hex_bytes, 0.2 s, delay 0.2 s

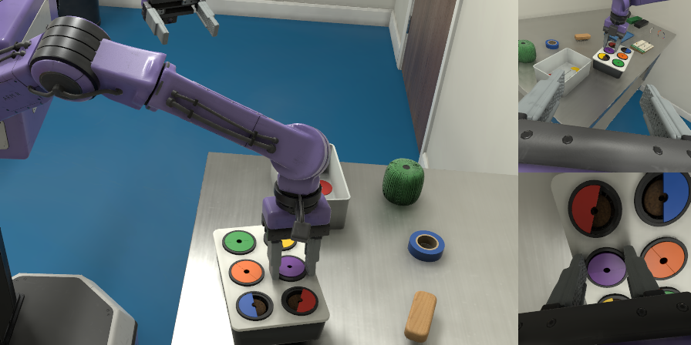R 94 793 794, 2 99 -11, -98 0 -19, 47. L -101 612 1232, 47 25 -84, -86 -5 -50, 94. Camera 869, 3 61 79, 100 -5 0

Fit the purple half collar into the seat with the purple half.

7FF8008008008008006C1800800800800800800000
